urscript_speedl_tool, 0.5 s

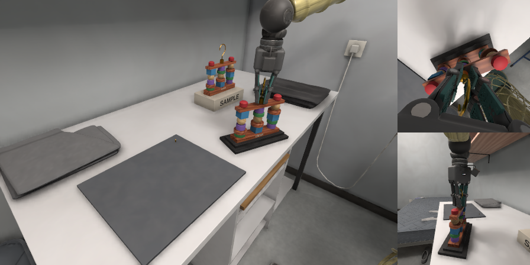R 211 256 660, 0 100 0, 97 0 -24, 14. Camera 1204, 1 52 86, 100 -1 0

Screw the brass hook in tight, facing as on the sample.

speedl(in_tool([0.001, 0.000, 0.000, -0.01, 0.00, 0.00]), a=5)
rq_move(134)
